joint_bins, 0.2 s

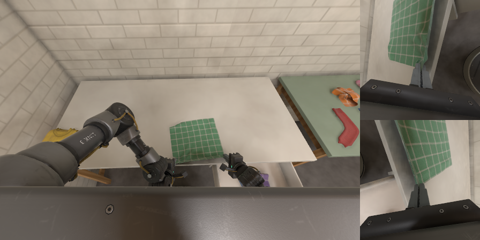R joints -5 48 -64 117 33 -43 -49, 352 -252 838, 67 16 -72, 73 2 68, 2. L joints 60 -1 -143 110 -22 -91 78, 326 31 838, 67 -23 -70, -72 -2 -69, 2. Torso joints 889. Base. Head 0 57. Camera 120 1 1571, 54 0 -84, 0 -100 0

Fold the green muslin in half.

125 127 127 124 129 131 128 0 123 124 123 125 129 127 132 1 128 128 128 128 128 128
